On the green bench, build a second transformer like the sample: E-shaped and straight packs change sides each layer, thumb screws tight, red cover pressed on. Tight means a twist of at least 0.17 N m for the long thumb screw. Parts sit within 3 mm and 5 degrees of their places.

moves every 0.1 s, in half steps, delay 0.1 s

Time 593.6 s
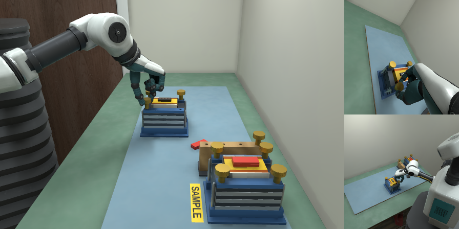C524 R484570430500600500573499569009t514530624i517563625m506545570r490542561l479540556e400538373

Rt502497500i498504500
Rt502496500i499505500
Rt498497500i503503500r500500501
Rt490500500i509500500
Rt485504500i514496500
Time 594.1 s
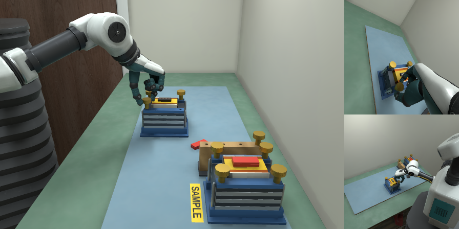C524 R483570431500600500573499569015t515526624i517568625m507545570r490542562l479540556e400538373

Rt485507500i513493500
Rt493509499i506492499
Rt503512499i498489498
Rt511515498i493486496
Rt513510499
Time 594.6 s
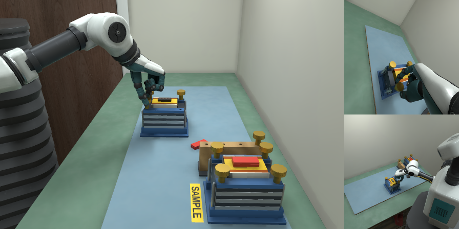C524 R483570430500600500573499569001t501535624i529558624m507545570r490542562l479540556e400538373

Ri494489496
Rt513509498
Rt513510497i494489495
Rt513512496i493489495
Rt513513495
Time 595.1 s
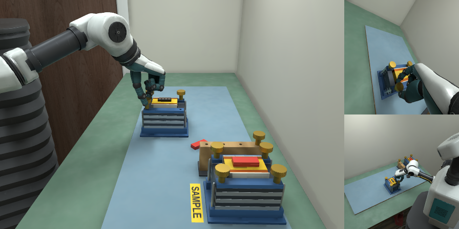C524 R484570430500600500573499569004t506532624i526560625m507545570r490542562l479540556e400538373

Rt513514495i494487495
Ri495486495
Rt510516495
Rt504500500i497501500
Rt502498499i499503500
